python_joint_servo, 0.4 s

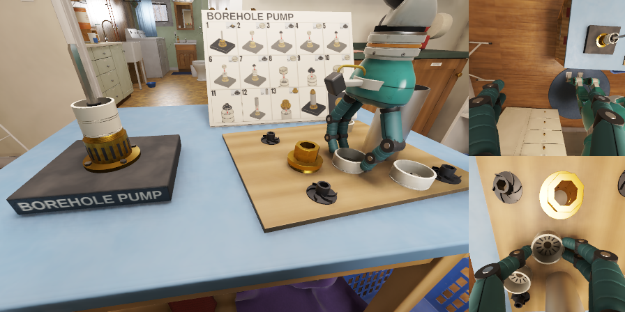R joints 99 76 -91 113 88 -67 52, 456 -252 36, 0 1 -100, 99 13 1, 46, tips 0 -32 145, 12 31 146, -12 31 147. L joints 34 138 0 68 -47 115 -96, 342 508 492, 0 0 -100, 0 -100 0, 126, tips 0 75 145, 12 -74 147, -12 -74 147. Torso joints 415. Base. Head -8 31. Camera 189 -12 208, 85 -11 -52, -13 -99 0
right.servo_j([1.728, 1.332, -1.587, 1.980, 1.530, -1.175, 0.905])
right.gripper.move(0.046)
right.move_thumb(0.000, -0.032, 0.145)
right.move_index(0.012, 0.031, 0.146)
right.move_middle(-0.012, 0.031, 0.147)
left.servo_j([0.585, 2.413, 0.008, 1.195, -0.829, 2.015, -1.675])
left.gripper.move(0.126)
left.move_thumb(0.000, 0.075, 0.145)
left.move_index(0.012, -0.074, 0.147)
left.move_middle(-0.012, -0.074, 0.147)
torso.move(0.415)
base.move(0.000, 0.000, 0.000)
head.move(-0.133, 0.542)

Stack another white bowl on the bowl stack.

right.servo_j([1.755, 1.340, -1.597, 1.988, 1.545, -1.180, 0.905])
right.gripper.move(0.031)
right.move_thumb(0.000, -0.021, 0.142)
right.move_index(0.012, 0.023, 0.145)
right.move_middle(-0.012, 0.022, 0.145)
left.servo_j([0.588, 2.414, 0.008, 1.191, -0.829, 2.018, -1.677])
torso.move(0.414)
